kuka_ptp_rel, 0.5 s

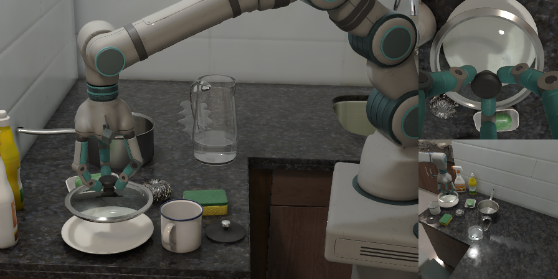R joints -29 23 16 73 0 68 36, 595 237 126, 0 -1 -100, 99 -11 0, 33, tips 0 -28 178, 20 11 178, -24 14 178. Camera 135 1433 763, 19 -90 -39, -98 -21 2

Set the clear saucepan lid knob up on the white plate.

PTP_REL {A1 -1.15, A2 1.39, A3 1.45, A4 0.55, A5 0.01, A6 -3.36, A7 2.11}
GRIP(18.8)
